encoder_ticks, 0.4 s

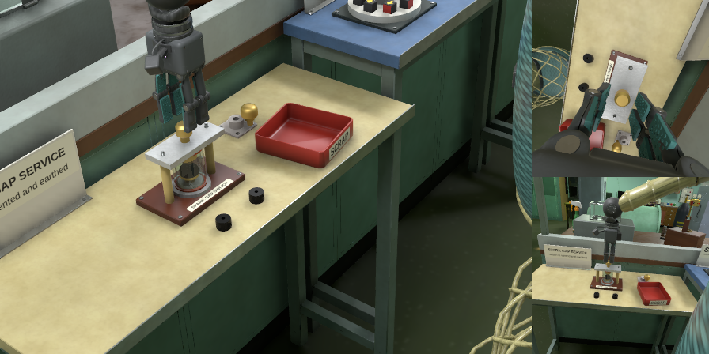R joints 116 11 56 96 116 62 -6, 716 106 165, 0 1 -100, 97 -23 0, 43. Torso joints 677. Base. Camera 11 1174 918, 38 -72 -58, -90 -43 -6
3369,2174,2691,3140,3368,2751,1979,43,677,0,0,2048

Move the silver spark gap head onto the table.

3355,2164,2671,3137,3354,2724,1984,43,678,0,0,2048
